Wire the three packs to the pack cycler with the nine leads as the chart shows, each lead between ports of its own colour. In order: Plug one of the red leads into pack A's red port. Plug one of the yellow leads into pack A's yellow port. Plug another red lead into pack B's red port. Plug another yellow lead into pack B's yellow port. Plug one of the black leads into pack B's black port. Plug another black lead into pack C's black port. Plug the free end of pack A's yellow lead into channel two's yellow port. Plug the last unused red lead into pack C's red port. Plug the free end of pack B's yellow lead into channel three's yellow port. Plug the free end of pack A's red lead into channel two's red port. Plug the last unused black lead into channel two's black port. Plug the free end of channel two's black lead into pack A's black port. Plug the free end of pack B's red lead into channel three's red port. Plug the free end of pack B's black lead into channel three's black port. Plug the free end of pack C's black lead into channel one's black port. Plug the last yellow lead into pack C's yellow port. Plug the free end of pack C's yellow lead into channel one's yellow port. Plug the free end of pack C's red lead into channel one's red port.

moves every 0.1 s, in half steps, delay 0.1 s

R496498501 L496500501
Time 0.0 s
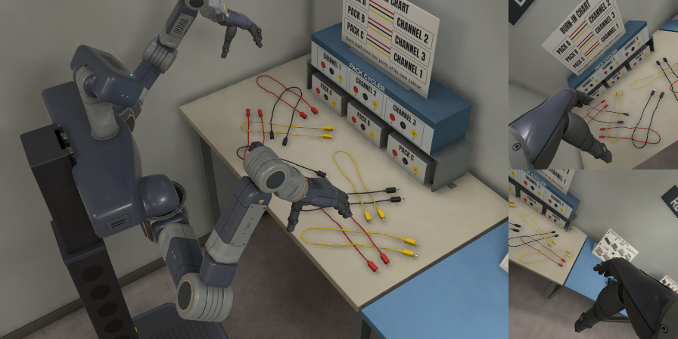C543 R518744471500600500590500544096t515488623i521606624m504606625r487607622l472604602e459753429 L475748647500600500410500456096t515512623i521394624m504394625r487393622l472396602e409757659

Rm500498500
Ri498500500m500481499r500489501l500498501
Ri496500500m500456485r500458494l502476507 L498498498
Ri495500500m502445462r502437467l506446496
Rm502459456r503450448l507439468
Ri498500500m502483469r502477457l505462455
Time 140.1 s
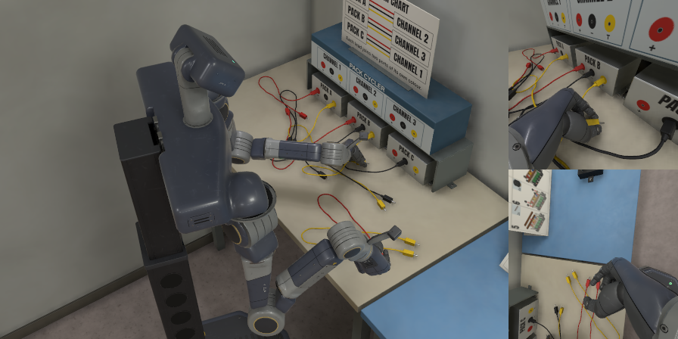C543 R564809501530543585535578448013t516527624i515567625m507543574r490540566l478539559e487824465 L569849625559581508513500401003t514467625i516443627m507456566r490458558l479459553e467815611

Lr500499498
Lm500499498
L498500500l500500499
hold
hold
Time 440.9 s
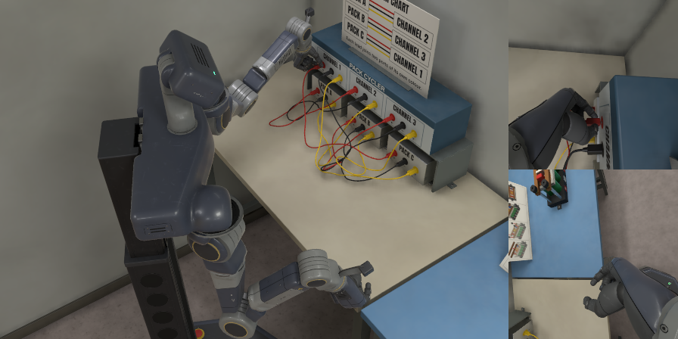C543 R549808476545543578524578443013t515527624i515567625m506543574r490541566l478539560e471825464 L538808710568572511564448444000t510463622i516441626m507455562r490457556l478458551e471786636

L515502503t511480493
L515500505
L514498507
L513498505t512479492
L513494503
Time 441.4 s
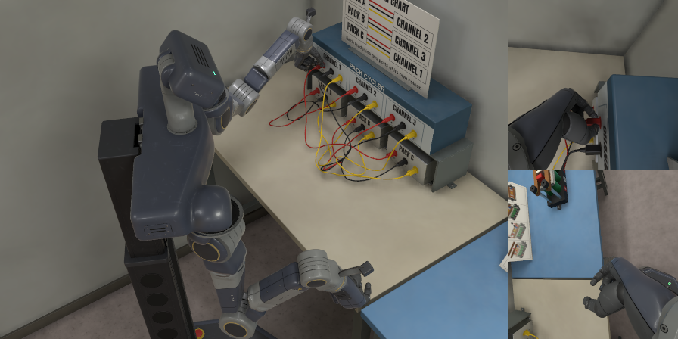C543 R549808476545543578524578443013t515527624i515567625m506543574r490541566l478539560e471824464 L539808710569572511564448444000t510464623i516442626m507455562r490457556l478458551e472785636

L515494501
L518494500
L519498502
L517500502502504498500t513480492
L510498500503510495500t507479492
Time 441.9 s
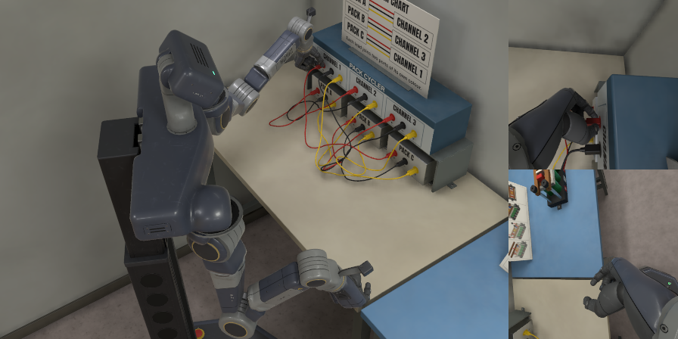C543 R549808476545543578524578443013t515527624i515567625m506543574r490541566l478539560e471824464 L539808710569572511564448444000t510463623i516442626m507455562r490457556l478458551e472785636

L501498496503516493500
L496498493501518494500
L491498488501516496500e477510499
hold
L495496489500504500500
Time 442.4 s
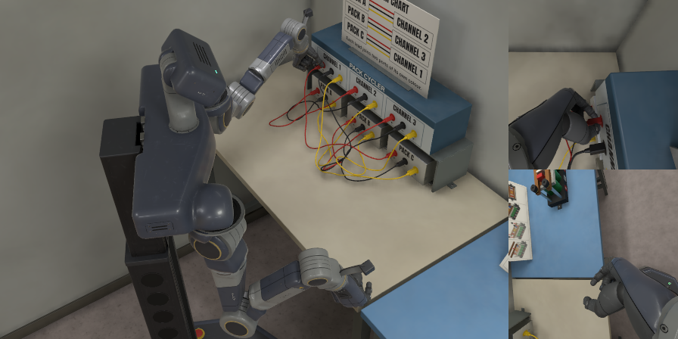C543 R550808477545544578524578442013t515527624i515567625m506543574r490541566l478539560e471824464 L539808710572569503555446436001t513464623i516442626m507455562r490457556l478458551e468788635

hold
L496496491t502478491
L497496495500500500500
hold
hold
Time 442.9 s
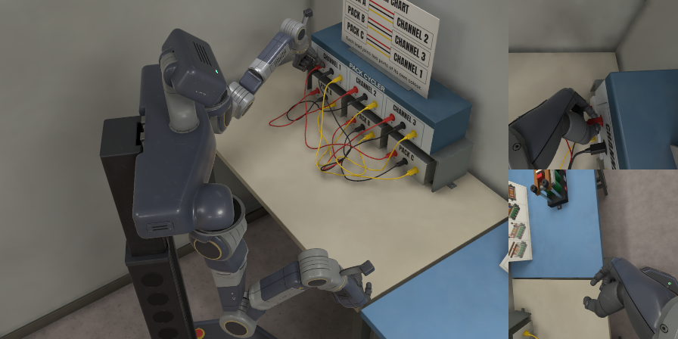C543 R550808476545544578524578443013t515527624i515567625m506543574r490541566l478539560e471824464 L539808710572569503554446435001t513464623i516442626m507455562r490457556l478458551e467788635

hold
Lt501481493i504523490
L494496493t500492498i502510497
L492496492t500501500i499500500
L494496491t500502500i499498500
Lt500503499i499498499
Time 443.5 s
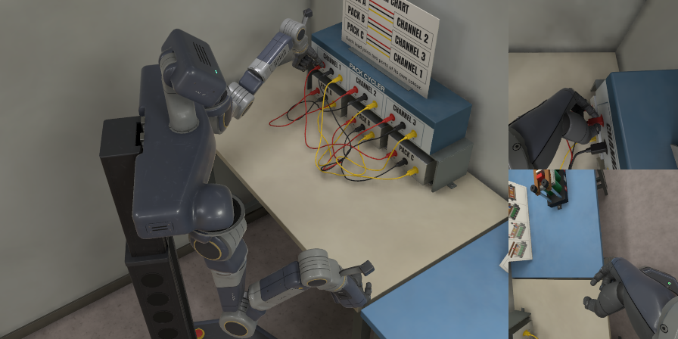C543 R550808476545543578524578443013t515527624i515567625m506543574r490541566l478539560e471824464 L538808709572569503554446435002t514465624i517440626m507455562r490457556l478458551e467788635

Lt500504500i499498499
Lt500511501i498490499m500501504r500501504l500501503
Lt501515501i499483499r500501503
Li499487499m500501508r500502507l501502506
Li500495500r500501504l500501504
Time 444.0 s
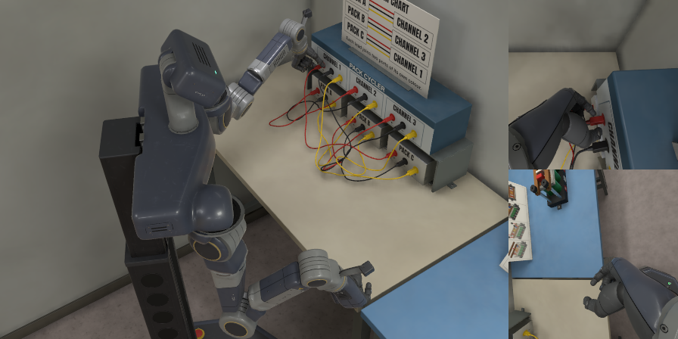C543 R550808476545543578524578443013t515527624i515567625m506543574r490541566l478539560e471824464 L538808709572569503554446435018t514476624i515429625m507456565r490458558l478459553e467788635

Lm500500506l500500503
Lm500500504r500500502l500500502
Lr500500502
Lr500500502
L496496499r500500502l501500501
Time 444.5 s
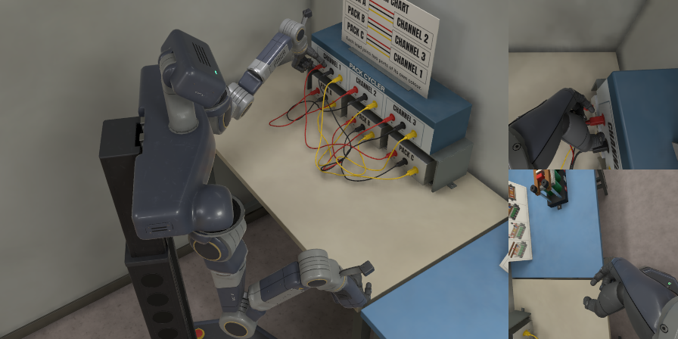C543 R550808476545543578524578443013t515527624i515567625m506543574r490541566l478539560e471824464 L538808709572569503554446435028t515483624i515423625m507456574r490459564l478460558e467788635

L491492498
L485484495
L471474490l500501501
L460466485
L445464465500504498500
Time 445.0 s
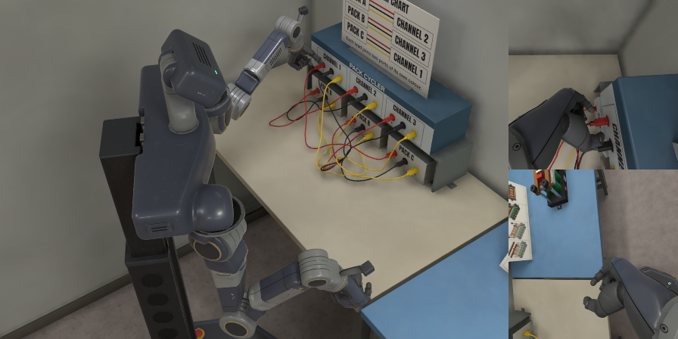C543 R550808476545543578524578443013t515527624i515567625m506543574r490541566l478539560e471824464 L533804708572569503555446436028t515483624i515423625m507456574r490459566l479461559e465788635

L434464443502508498500
L429464432507514496500e443542474
L428466428511524493500e440542469
L426468427512532489500e442544460
L426466427513538485500e445542455
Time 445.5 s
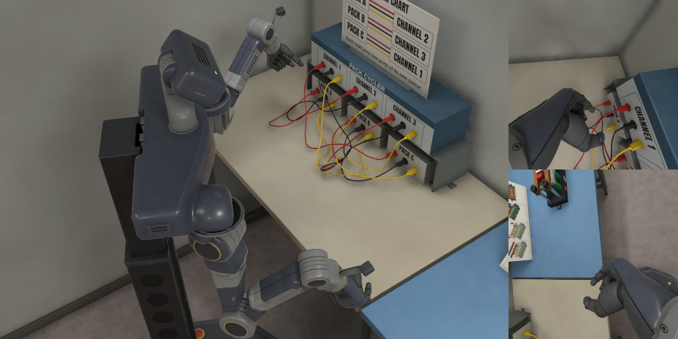C543 R550808476545543578524578443013t515527624i515567625m506543574r490541566l478539560e471824464 L515795692575566498543449425028t515483624i515423625m507456574r490459566l479461560e452798630

L426466429516546482500
L427468433517552478500e473536453
L440472444514548478500e488526466
L456480459508538482500
L476488477506522488500
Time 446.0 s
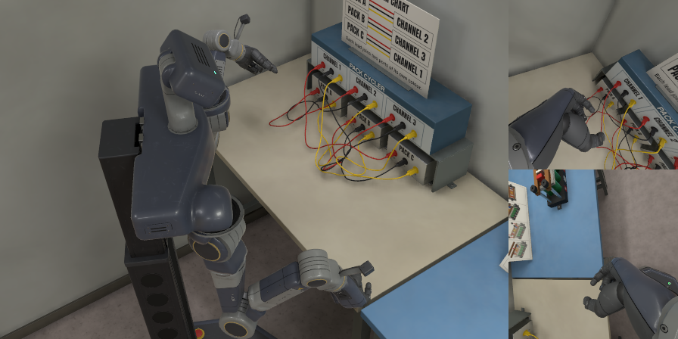C543 R549808476545543578524578443013t515527624i515567625m506543574r490541566l478539560e471824464 L497786674580554474500457410028t515483624i515424625m507456574r490459566l479461560e441808618

L490496492
hold
hold
hold
hold
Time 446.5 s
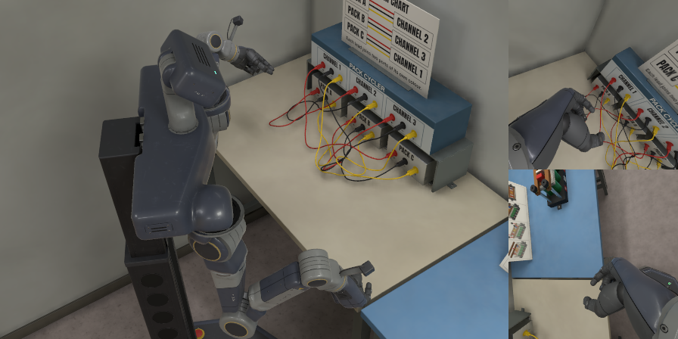C543 R550808476545543578524578443013t515527624i515567625m506543574r490541566l478539560e471824464 L495785673580552470493458409028t515483624i515423625m507456574r490459566l479461560e440809616

hold
hold
hold
hold
hold
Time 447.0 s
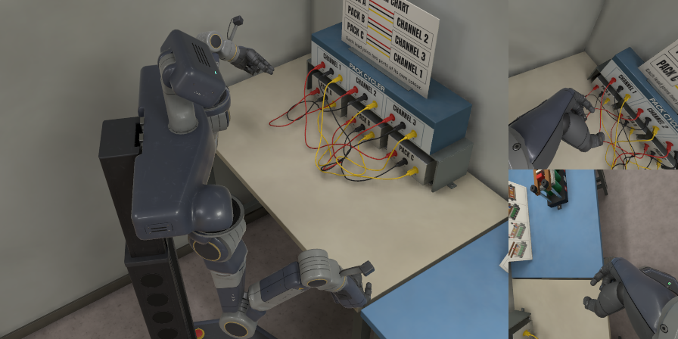C543 R550808476545543578524578443013t515527624i515567625m506543574r490541566l478539560e471824464 L495785673580552470493458409028t515483624i515424625m507456574r490459566l479461560e440809616

done
